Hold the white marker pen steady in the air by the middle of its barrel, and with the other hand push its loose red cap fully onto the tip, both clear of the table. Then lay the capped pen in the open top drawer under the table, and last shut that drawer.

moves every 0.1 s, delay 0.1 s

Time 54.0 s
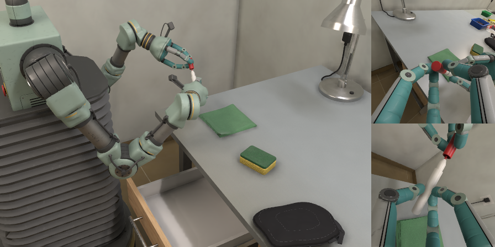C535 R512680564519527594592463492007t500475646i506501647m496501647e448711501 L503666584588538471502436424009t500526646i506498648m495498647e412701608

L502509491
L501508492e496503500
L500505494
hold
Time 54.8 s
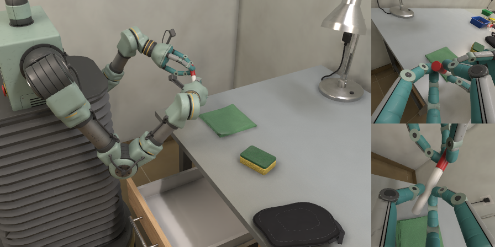C535 R512680564519527594592463492007t500475646i506501647m496501647e449711501 L505671580588538471502436424009t500526646i506498648m495498647e410704605

Lt500504499
hold
Lt500505500
Lt500507501i499500499m501500499
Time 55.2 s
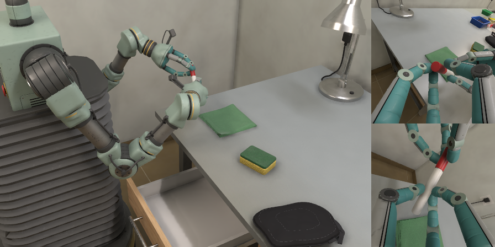C535 R512680564519527594592463492007t500475646i506501647m496501647e449711501 L505671580588538471502436424015t500530645i508496648m493496648e410704605

Lt500508501
Lt500506501
hold
hold
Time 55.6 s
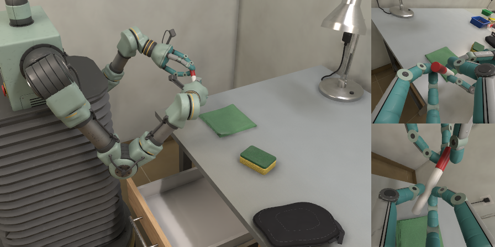C535 R512680564519527594592463492007t500475646i506501647m496501647e449711501 L505671580588538471502436424021t500539647i507496647m493496647e410704605

L497493507e503498499
L495488513e505497497
L494483517e508494501
L494483516e508493507
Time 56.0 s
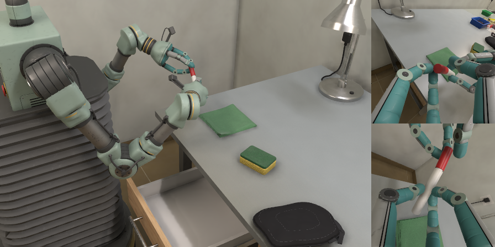C535 R512680564519527594592463492007t500475646i506501647m496501647e449711501 L504668583588537471502436424021t500539647i507496647m493496647e411703604

L495487511e506494509
L497492506e503496506
Le501498502
hold
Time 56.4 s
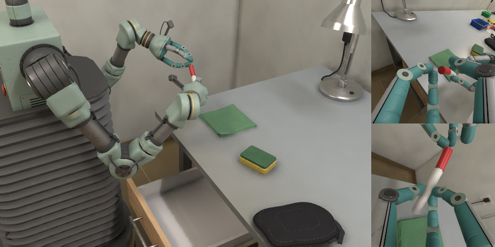C535 R512680564519527594592463492007t500475646i506501647m496501647e449711501 L503665586588538471502436424021t500539647i507496647m493496647e413701606

hold
L499498500501505502500t500496500i496502500m504502500
L500497500503510503500t500495500
L500496500504515505500t500495500
L501496500505518507500t500495500
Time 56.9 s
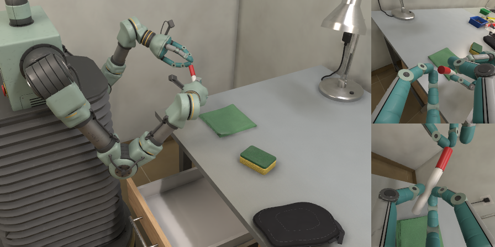C535 R512680564519527594592463492007t500475646i506501647m496501647e448711501 L503665586585540466499437422017t500535647i507497648m494497648e415698612

L500495500506520508500t500495500
L501494500507521508500t500495500
L501494500507521508500t500495500e517468527
L501494499506521508500t500495500e518467522
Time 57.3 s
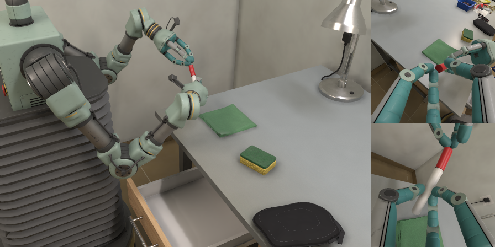C535 R512680564519527594592463492007t500475646i506501647m496501647e448711501 L503664585571551451486442420013t500530647i507497648m494497648e420688623

L501495499506521508500t500495500e519466518
L501495498506521508500t500495500e519465516
L501495499507521508500t500495500e519464513
L501495499507521508500t500495500
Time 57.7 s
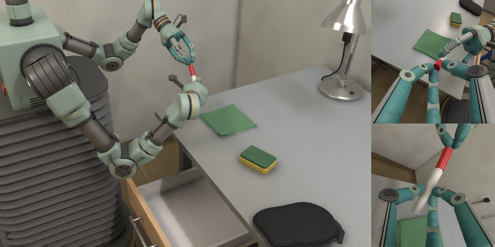C535 R512680564519527594592463492007t500475646i506501647m496501647e448711501 L504663585552561440471446421009t500524647i507497648m494497648e426676629

L501495498507521508500t500495500
L502495498506520508500t500495500
L501495498505517507500t500495500
L501495499504514505500t500495500
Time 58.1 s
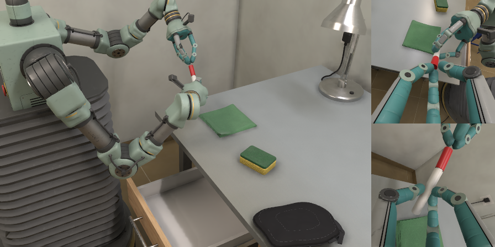C535 R512680564519527594592463492007t500475646i506501647m496501647e448711501 L504662584530570435457449426005t500518647i507497648m494497648e433663631

L499497499503509503500t500495500
Lt500495500
Lt500495500
Lt500495500
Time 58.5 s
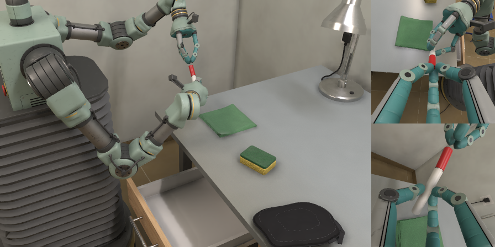C535 R512680564519527594592463492007t500475646i506501647m496501647e448711501 L504662584520573435451450429001t500512647i507497648m494497648e435659631

Lt500495499
L499499500t500494499
L500502499t500496498i492504496m507504496
L501506497t500496498
L501507495
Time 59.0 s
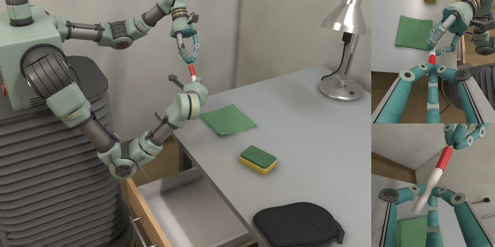C535 R512680564519527594592463492007t500475646i506501647m496501647e448711501 L504662583520573435451450429000t500508647i506497648m494497648e435659631

L501505494
L501503493e504504490
Rt500521490i470485474m528485475 L501504493
Rt500523489i467484471m531483472 L501505493i494503496
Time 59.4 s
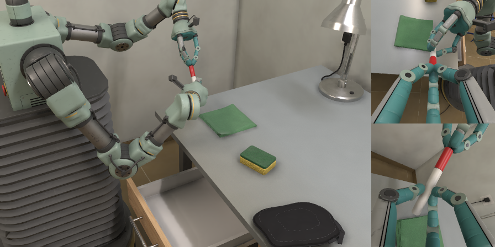C535 R512681563519527594592463492007t500475646i506501647m496501647e448711500 L505664582520573435451450429000t500509647i506497648m494497648e435661629

Rt500526487i465482467m533482468 L501507493
hold
hold
hold
